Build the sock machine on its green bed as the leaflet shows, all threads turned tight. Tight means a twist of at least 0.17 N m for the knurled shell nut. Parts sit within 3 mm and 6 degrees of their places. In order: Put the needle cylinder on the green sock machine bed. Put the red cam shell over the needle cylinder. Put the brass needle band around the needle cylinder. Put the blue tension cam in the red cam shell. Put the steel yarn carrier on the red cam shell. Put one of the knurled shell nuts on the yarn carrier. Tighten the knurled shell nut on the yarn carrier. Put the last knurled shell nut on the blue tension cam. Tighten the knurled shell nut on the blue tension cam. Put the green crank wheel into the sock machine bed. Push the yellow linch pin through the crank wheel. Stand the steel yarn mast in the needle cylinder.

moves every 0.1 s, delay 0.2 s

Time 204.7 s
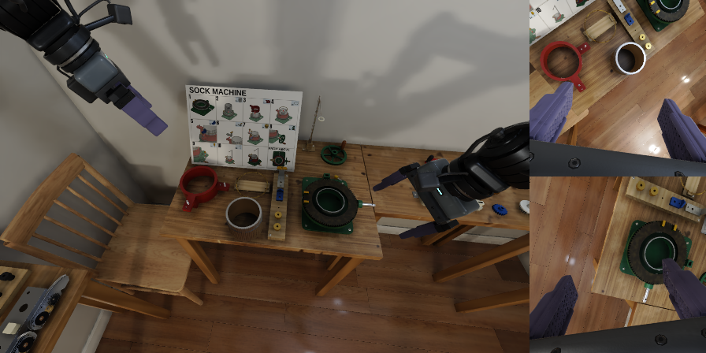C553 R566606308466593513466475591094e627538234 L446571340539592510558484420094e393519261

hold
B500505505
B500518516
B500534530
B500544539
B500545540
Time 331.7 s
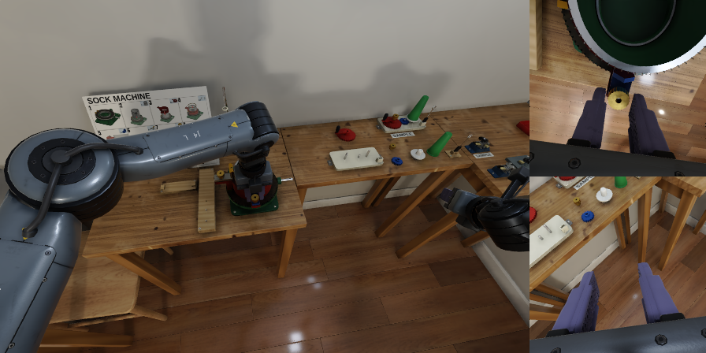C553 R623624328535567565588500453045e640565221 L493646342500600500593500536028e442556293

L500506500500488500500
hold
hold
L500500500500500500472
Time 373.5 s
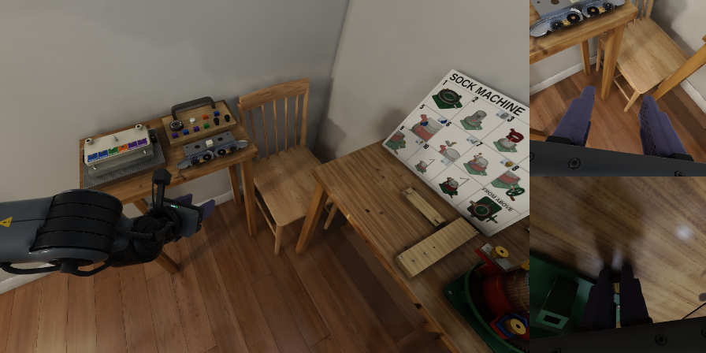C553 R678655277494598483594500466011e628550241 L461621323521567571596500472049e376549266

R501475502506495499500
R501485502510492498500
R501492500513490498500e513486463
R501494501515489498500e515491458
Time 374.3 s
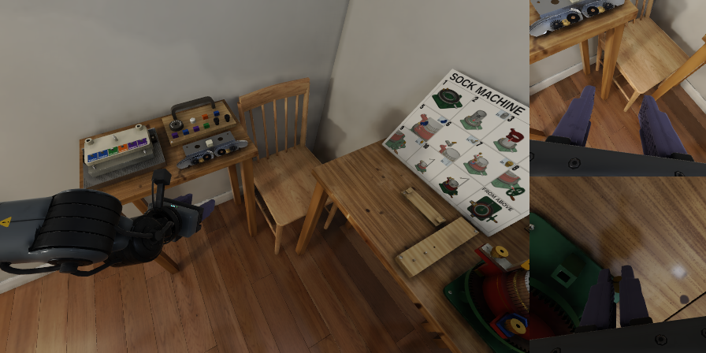C553 R679643278499599511599502488011e635538215 L461621323521567571596500472049e376549266

R500494492515490500500
R500494490515490501500
R499494488515490502500
R499492486516490502500
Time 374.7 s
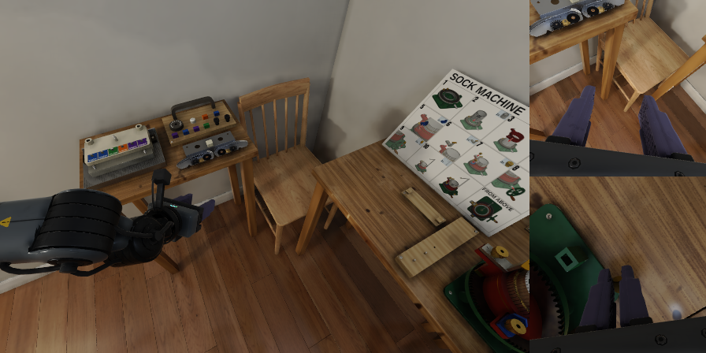C553 R679641275495594533600503505011e638540197 L461621323521567571596500472049e376549266

R497491483516491503500
R496490479516492503500
R495490477516493504500
R492489475516494505500
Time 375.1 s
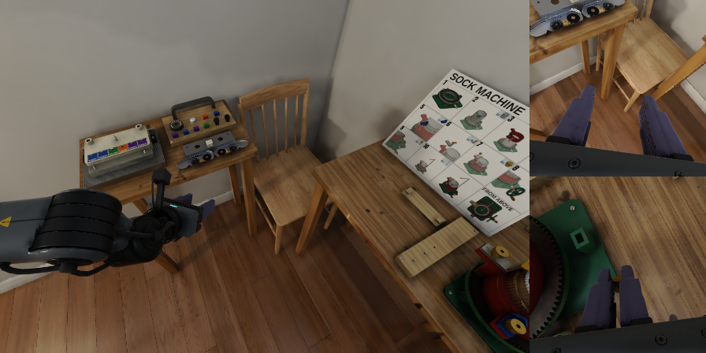C553 R678636267485582555598503522011e636540182 L461621323521567571596500472049e376549266

R489489473516496505500
R487489472517497505500
R485490473517497505500
R482491474517498505500
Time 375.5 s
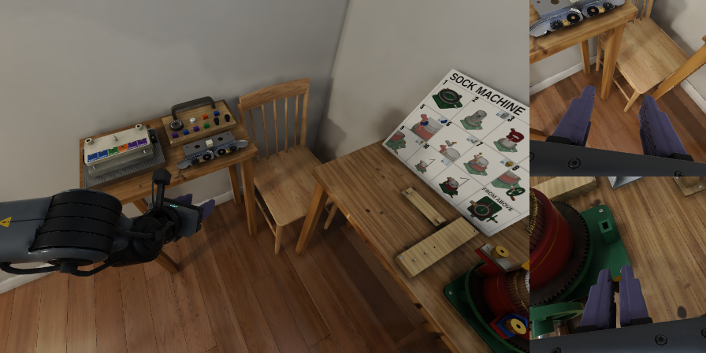C553 R674632257476567571596503529011e633542167 L461621323521567571596500472049e376549266

R479492476517500506500
R477494478517501506500
R475497480517501505500
R473500482516502505500
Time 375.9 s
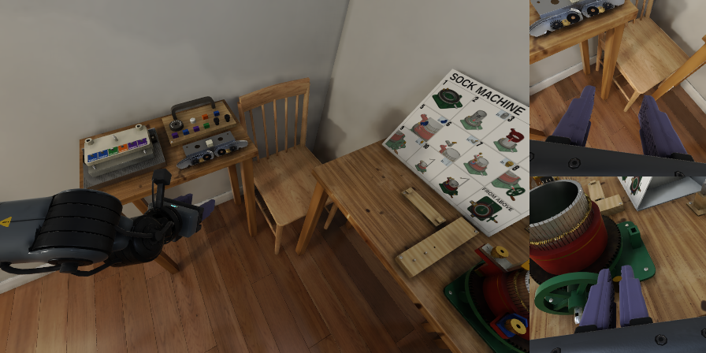C553 R666628246471544585595503531011e628549153 L461621323521567571596500472049e376549266

R472502484516502504500
R473504487516502504500
R475506490514503503500
R478507493511503502500e487524483
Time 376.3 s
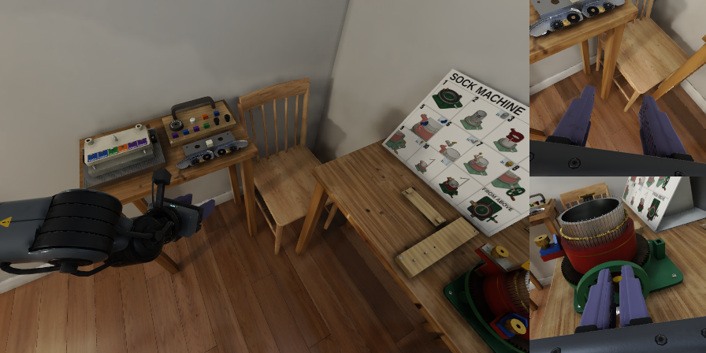C553 R654628238471519594596501529011e622560141 L461621323521567571596500472049e376549266

R484506495508502501500e490519488
R490504497505501501500e495512494
R495501499503500501500e500506499
R499500500501500500500e500502500
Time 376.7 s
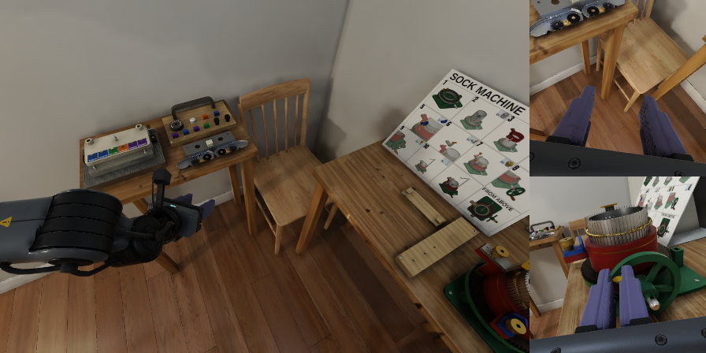C553 R645631235475503597597500525011e618568136 L461621323520567571596500472049e376549266

hold
hold
hold
hold
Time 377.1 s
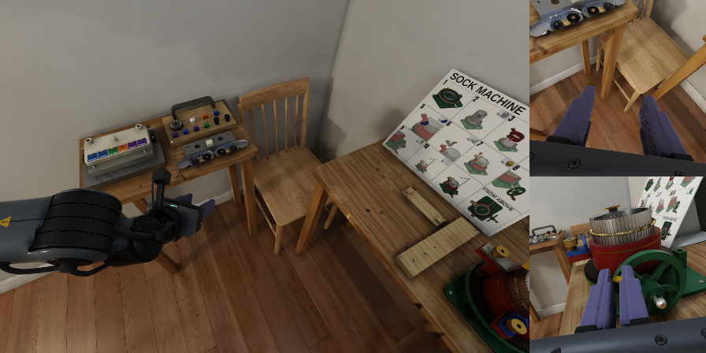C553 R644630235475502597597500525011e618568136 L461621323521567571596500472049e376549266

R500501499
hold
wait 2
R514499506
R526498512
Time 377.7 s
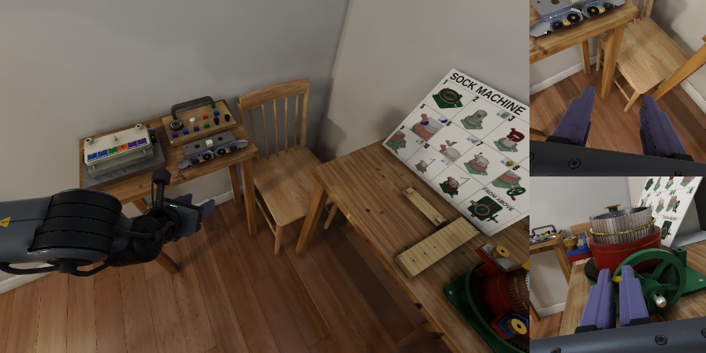C553 R644631235475502597597500525011e618568136 L461621323521567571596500472049e376549266

R524499512
R516502508
R507504503
R502504501
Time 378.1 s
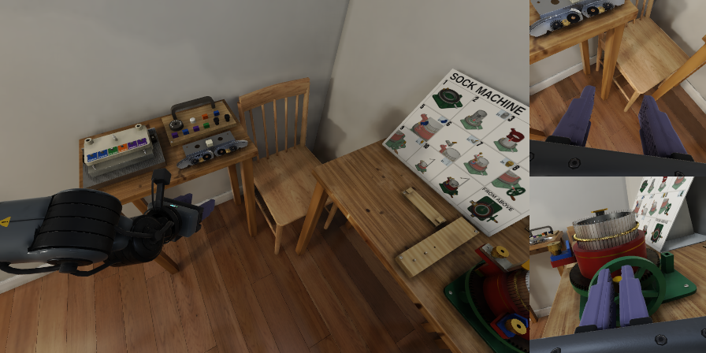C553 R653630239475502597597500525011e622573139 L461621323521567571596500472049e376549266

R500504500
R500505500
hold
hold
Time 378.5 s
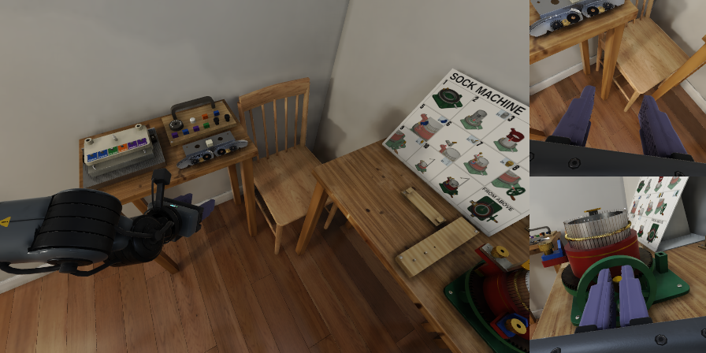C553 R654631240475501597597500525011e622575140 L461621323521567571596500472049e376549266

hold
R499504499
R500503500
hold
R499503500
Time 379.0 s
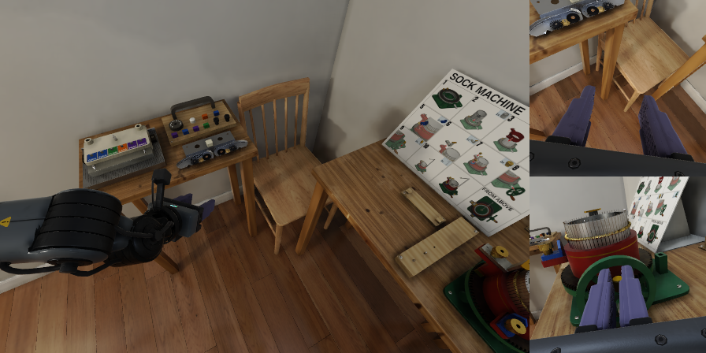C553 R655631240475501597597500525011e622575140 L461621323521567571596500472049e376549266

hold
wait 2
R498503499
hold
hold
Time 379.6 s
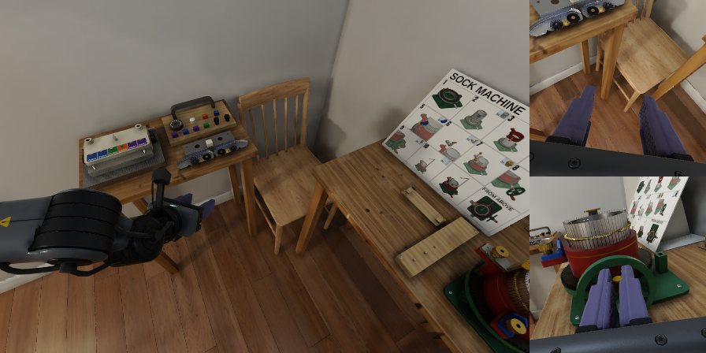C553 R654631240475501597597499525011e622575140 L461621323521567571596500472049e376549266

hold
hold
R499503498
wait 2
R499503499
hold
R500503499
hold
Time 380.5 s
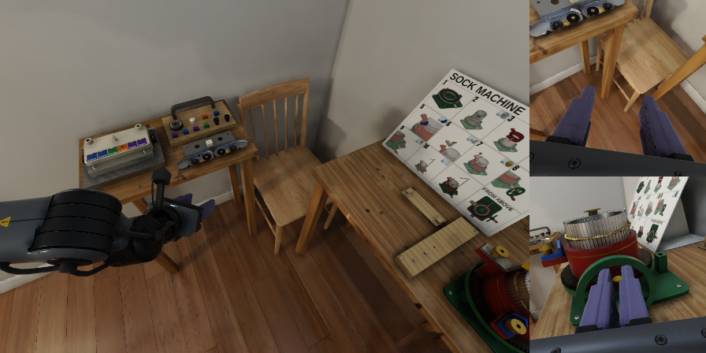C553 R655631240475501597597500525011e622575140 L461621323521567571596500472049e376549266

hold
R499504500
hold
R499505499
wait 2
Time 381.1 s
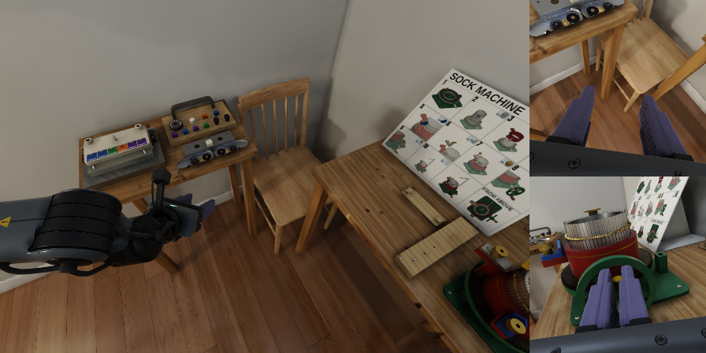C553 R654631240475500597597500525011e622575140 L461621323521567571596500472049e376549266

R500504500
R500503500
hold
R499503501
hold
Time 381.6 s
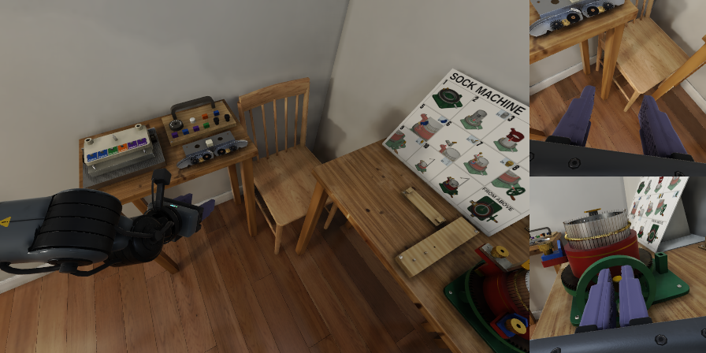C553 R655631240475501597597500525011e622575140 L461621323521567571596500472049e376549266

hold
R498503500
hold
R498503499
hold
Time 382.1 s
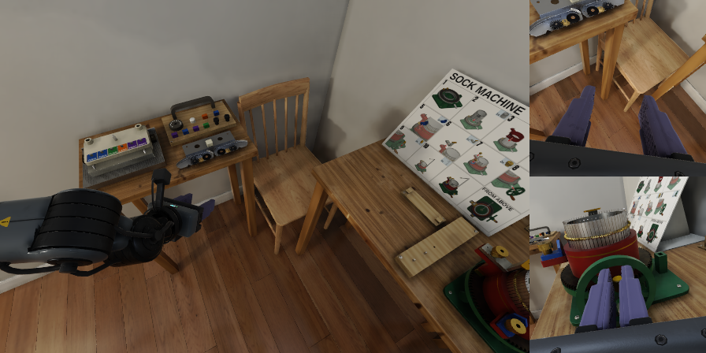C553 R654631240475501597597499525011e622575140 L461621323521567571596500472049e376549266

R498503499
R498503498
hold
R499503498
hold
R500503499
hold
R501503500
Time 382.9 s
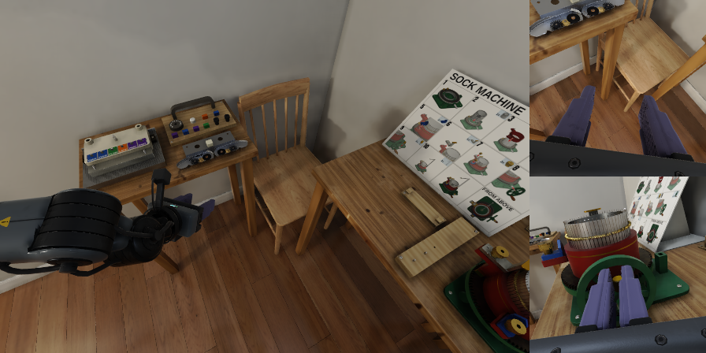C553 R654631239475501597597500525011e622575140 L461621323521567571596500472049e376549266

hold
R500503500
R499504500
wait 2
R500504500
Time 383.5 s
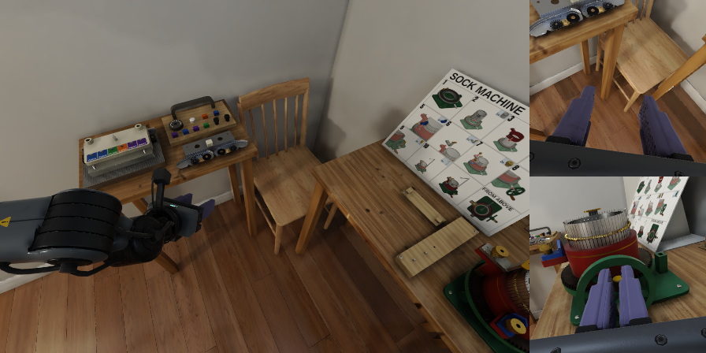C553 R655631240475501597597500525011e622575140 L461621323521567571596500472049e376549266

R500503500
R500503501
hold
R498503501
hold
R497503500
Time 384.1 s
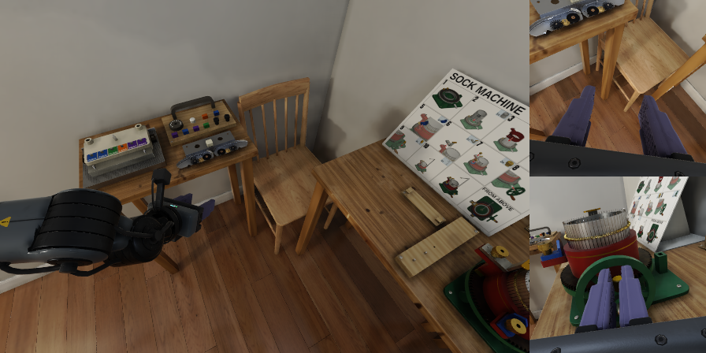C553 R655631240475501597597500525011e622575140 L461621323521567571596500472049e376549266

hold
R497503499
R497503498
R497503497
hold
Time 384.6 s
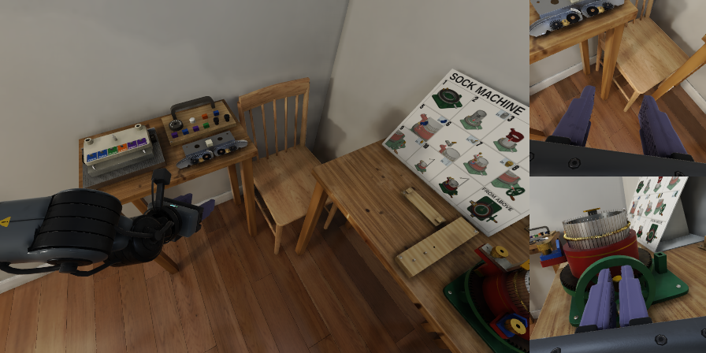C553 R654631240475501597597499525011e622575140 L461621323521567571596500472049e376549266

R498503497
R499503498
R500503498
R500503499
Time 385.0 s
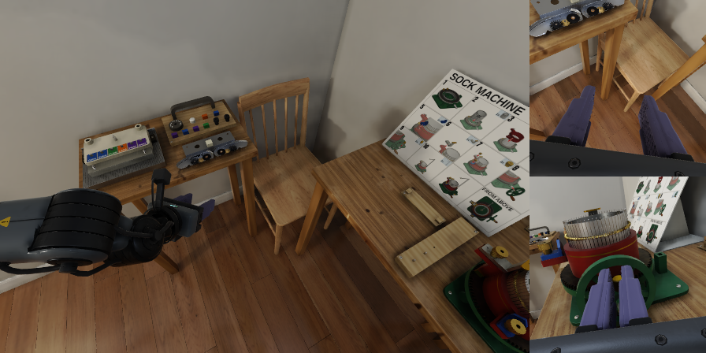C553 R654631239475501597597499525011e622575140 L461621323521567571596500472049e376549266

R500503500
R501503501
hold
R500503501
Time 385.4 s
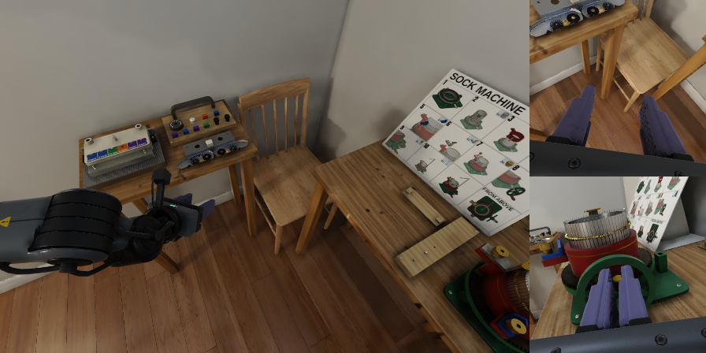C553 R655631239475501597597500525010e622575140 L461621323521567571596500472049e376549266

R499503501
R498504501
hold
hold
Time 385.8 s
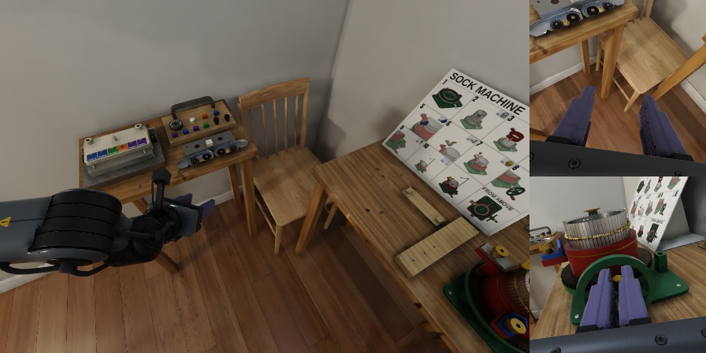C553 R655631239475501597597500525010e622575140 L461621323521567571596500472049e376549266

R500504501
R501503501
R500503502
R498502502
